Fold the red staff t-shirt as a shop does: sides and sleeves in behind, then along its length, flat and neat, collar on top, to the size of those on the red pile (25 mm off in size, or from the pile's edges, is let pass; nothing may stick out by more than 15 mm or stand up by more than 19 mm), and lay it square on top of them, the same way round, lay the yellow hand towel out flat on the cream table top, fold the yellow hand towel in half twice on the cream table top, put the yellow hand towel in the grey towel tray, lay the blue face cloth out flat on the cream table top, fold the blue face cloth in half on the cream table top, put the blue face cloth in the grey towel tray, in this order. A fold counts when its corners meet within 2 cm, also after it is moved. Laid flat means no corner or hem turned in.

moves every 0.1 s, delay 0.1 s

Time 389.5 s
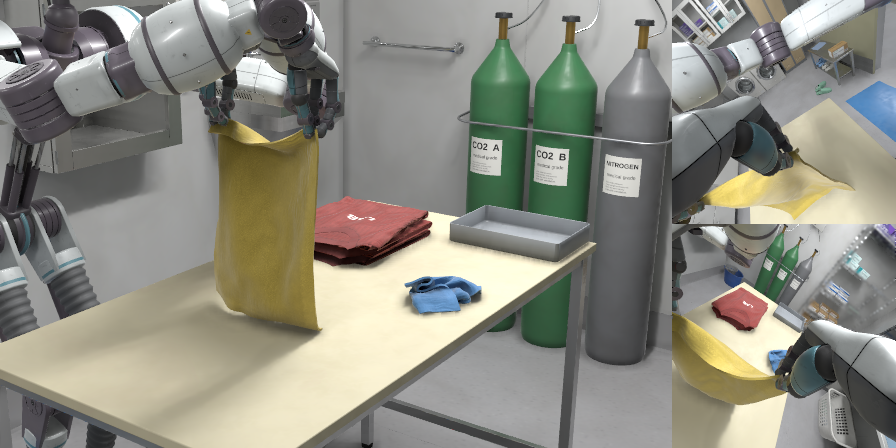C517 R492584682500600500559500581000t521548654i530565655m506563654e377569659 L447584714500600500558500582001t522456654i530434656m506435655e487591825

R500499500
hold
R500500500
hold
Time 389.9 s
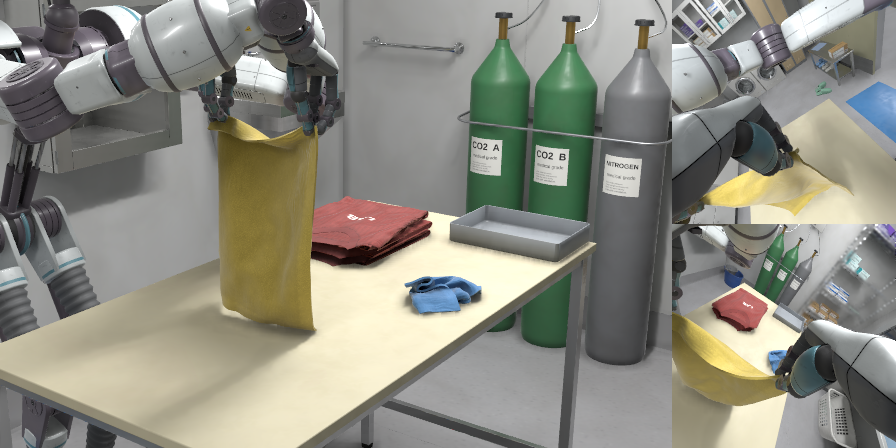C517 R492583682500600500559500581000t521548654i530565655m506563654e377569659 L446583714500600500558500582001t522456654i530434656m506435655e487590824

hold
hold
hold
hold
hold
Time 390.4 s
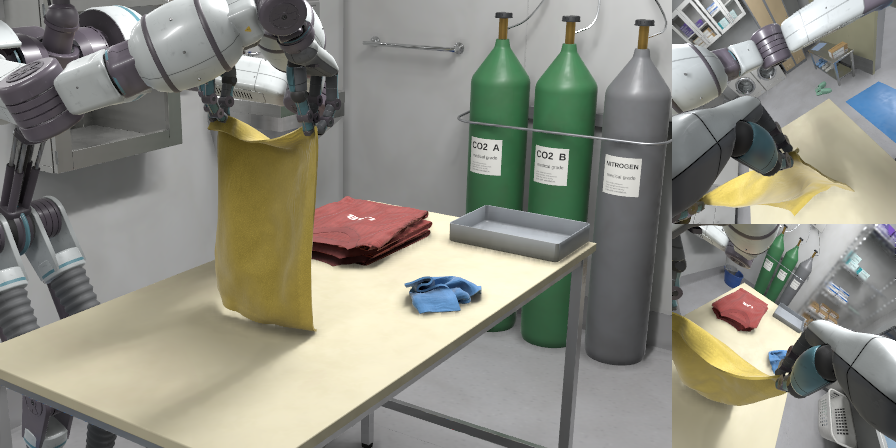C517 R492584682500600500559500581000t521548654i530565655m506563654e377569659 L446583714500600500558500582001t522456654i530434656m506435655e487590824

hold
hold
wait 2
R501500501 L501500501
R502499503 L502500503
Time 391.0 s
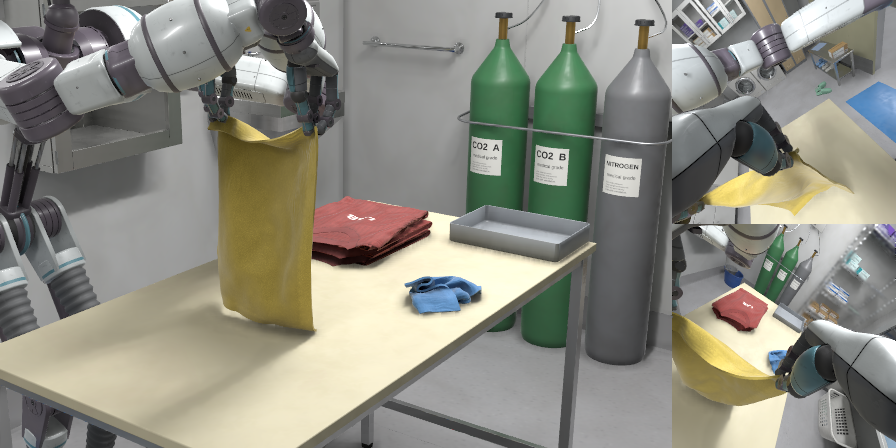C517 R492584682500600500559500581000t521548654i530565655m506563654e377569659 L446583714500600500558500582001t522456654i530434656m506435655e487590824

R504499506 L504500506
R506499509 L506500509
R508499512 L509500512
R510498513 L510499515
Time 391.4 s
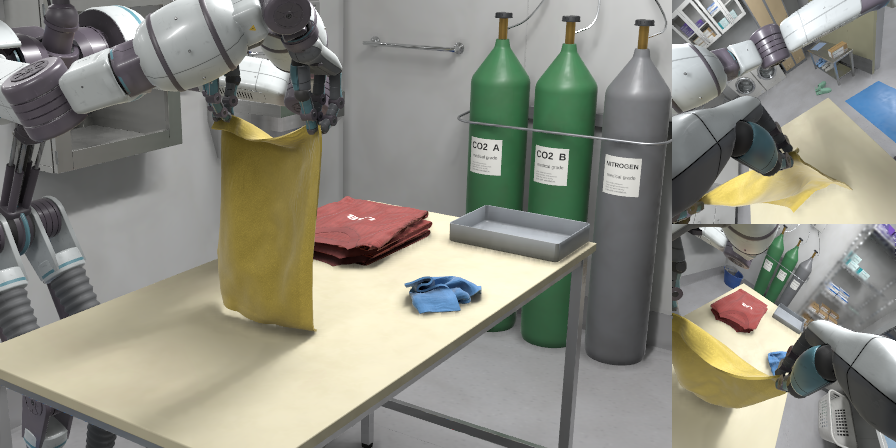C517 R494583685500600500559500581000t521548654i530565655m506563654e379569660 L448584717500600500558500582001t522456654i530434656m506435655e488591827

R512498515 L511499517
R513498518499499499500 L512499518501501500500
R514497519 L514500520
R514497520e514493511 L515500521
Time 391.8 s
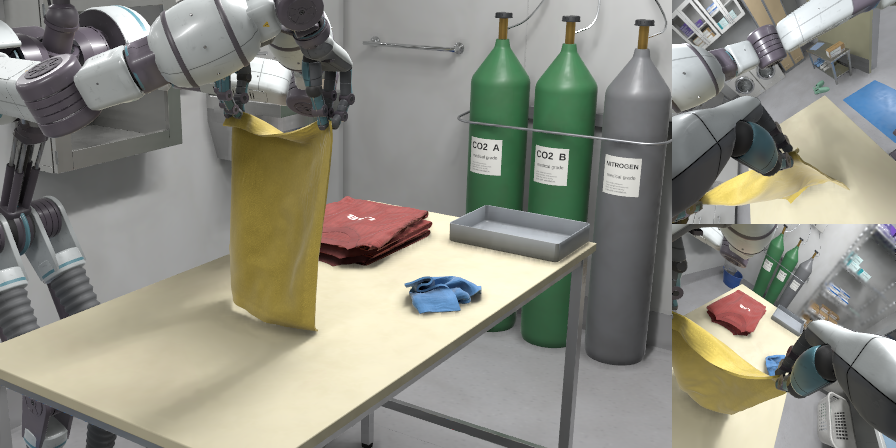C517 R499583692500600500558500582000t521548654i530565655m506563654e383568664 L453583725500600500558500581001t522456654i530434656m506435655e488592834

R515497522e514493512 L516500522
R516497523e514494513 L516500523
R517498523 L516500525
R517497523 L517499525
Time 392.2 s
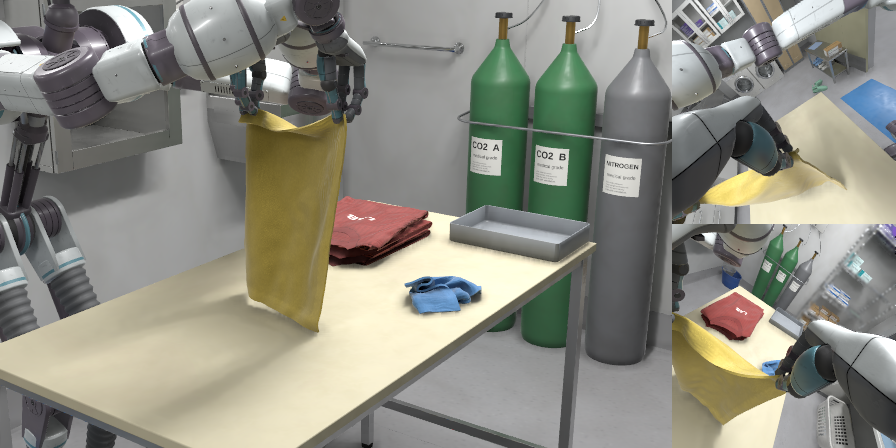C517 R506581701500600500558500582000t521548654i530565655m506563654e389565669 L460584735500600500558500581001t522456654i530434656m506435655e488592843

R517497524 L518499524
R517497523 L517500524
R517497523 L516500524e498498525
R516497523 L516500524e498496525
